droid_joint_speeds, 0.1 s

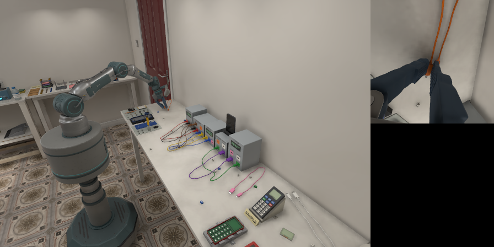R joints -27 68 55 -23 48 164, 751 286 33, 28 -18 -94, 78 -52 33, 9. Torso joints 224. Base. Camera 82 -1325 776, 42 78 -47, 87 -49 -5

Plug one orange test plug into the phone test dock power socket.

[-0.03, -0.20, 0.00, -0.04, 0.17, -0.09, 0.95, 0.000, 0.000, 0.000, 0.00]
